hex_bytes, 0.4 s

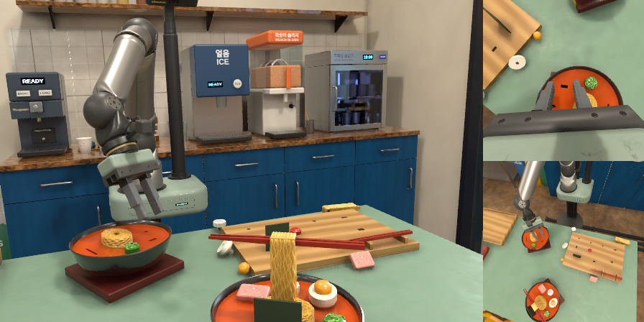R -189 235 737, 41 87 -26, -49 -3 -87, 32. Base. Camera 1224, -1 19 98, 100 3 0

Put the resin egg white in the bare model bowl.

90A4129D99896FD549657800800800
